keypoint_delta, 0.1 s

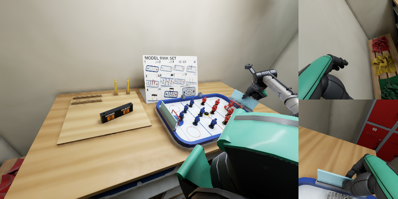R 639 324 590, -5 94 34, 98 -3 20, 0, tips 15 41 125, 16 55 126, 6 45 62, -10 43 56, -22 41 51. L -503 202 -246, 0 100 0, 71 0 -70, 96, tips 15 12 123, 21 -106 124, 4 -106 125, -13 -107 122, -28 -104 102. Base. Head -46 29. Camera 436, 6 56 82, 99 -10 0

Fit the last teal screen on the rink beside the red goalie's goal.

R499505500501499500501499500t501512496i502488496m500499500r500500500l500500500 L500500500 B500500500 E501500
